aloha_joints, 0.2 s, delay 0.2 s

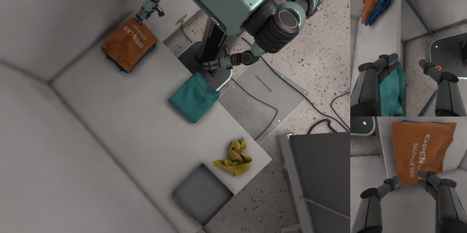R joints -63 14 137 -10 -46 15, 207 -291 128, 49 -11 -87, 87 9 48, 36, tips 0 -27 146, 12 26 147, -12 26 147. L joints -65 -3 107 77 -35 -83, 98 93 45, 49 -55 -68, -78 6 -62, 43, tips 0 31 146, 12 -30 147, -12 -30 146. Torso joints 870. Base. Camera 513 274 1322, -7 -7 -99, -74 68 0
[-1.132, -0.060, 1.871, 1.351, -0.611, -1.446, 0.34, 0.000, 0.031, 0.146, 0.012, -0.030, 0.147, -0.012, -0.030, 0.146, -1.105, 0.241, 2.384, -0.166, -0.802, 0.266, 0.29, 0.000, -0.027, 0.146, 0.012, 0.026, 0.147, -0.012, 0.026, 0.147, 0.870, 0.000, 0.000, 0.000]

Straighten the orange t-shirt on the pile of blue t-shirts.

[-1.130, -0.062, 1.873, 1.343, -0.612, -1.438, 0.35, 0.000, 0.031, 0.146, 0.012, -0.030, 0.147, -0.012, -0.030, 0.147, -0.968, 0.330, 2.421, -0.034, -1.055, 0.247, 0.28, 0.000, -0.027, 0.146, 0.012, 0.026, 0.147, -0.012, 0.026, 0.147, 0.870, 0.000, 0.000, 0.000]
